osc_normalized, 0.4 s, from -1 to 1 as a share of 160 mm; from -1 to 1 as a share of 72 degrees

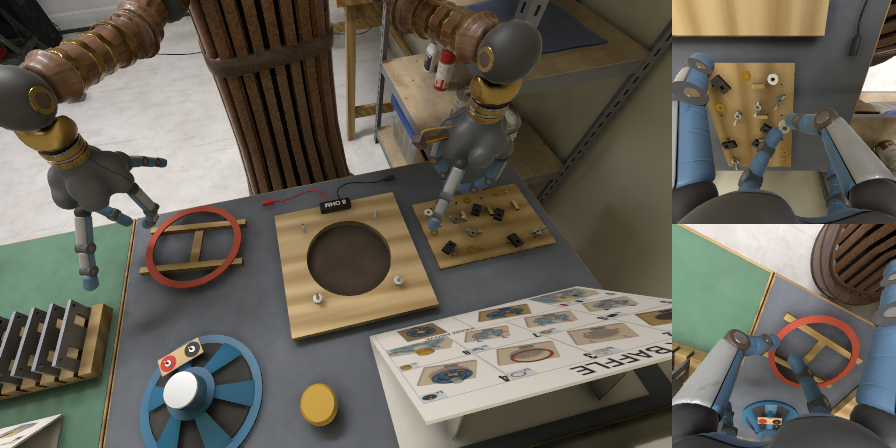R 350 -425 94, 0 0 -100, 50 86 0, 24, tips 0 -22 179, 146 0 158, 0 22 178, -146 0 158. L 526 224 79, 0 1 -100, -82 -57 -1, 13, tips 0 16 178, 123 0 173, 0 -16 178, -123 0 173. Base. Camera 860 -173 621, -53 18 -83, 39 92 -4

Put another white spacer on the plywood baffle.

[0.000, 0.000, 0.000, 0.000, 0.000, 0.000, 0.75, 0.000, 0.000, 0.000, 0.000, 0.000, 0.000, 0.000, 0.000, 0.000, 0.000, 0.000, 0.000, -0.110, -0.690, 0.085, 0.000, 0.000, 0.000, 1.00, 0.000, 0.000, 0.000, -0.019, 0.000, 0.012, 0.000, 0.007, 0.000, 0.019, 0.000, 0.010, 0.000, 0.000, 0.000]
